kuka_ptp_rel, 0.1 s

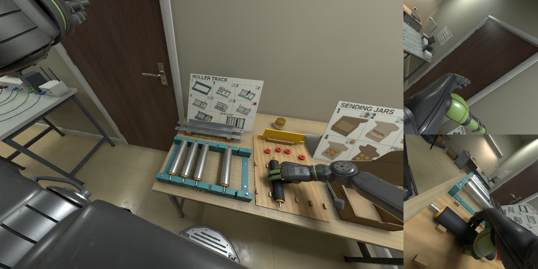R joints 65 56 -95 83 138 -49 -105, 448 -209 31, 13 24 -96, -13 97 22, 40, tips 15 19 125, 24 74 125, 6 74 126, -10 40 66, -21 39 60. L joints -7 104 59 143 47 -97 165, 382 342 622, 99 -15 3, -14 -99 -2, 96, tips 15 12 123, 21 -106 124, 4 -106 125, -13 -107 122, -28 -104 102. Torso joints 459. Base. Head 20 48. Camera 96 27 625, 62 23 -75, 34 -94 0

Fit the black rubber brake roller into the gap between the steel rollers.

R: GRIP(21.8)
R: SET_thumb({thumb_x 0.5, thumb_y 4.2, thumb_z -1.3})
R: SET_index({index_x -0.4, index_y -1.6, index_z -0.3})
R: SET_middle({middle_x 0.0, middle_y -1.7, middle_z -1.5})
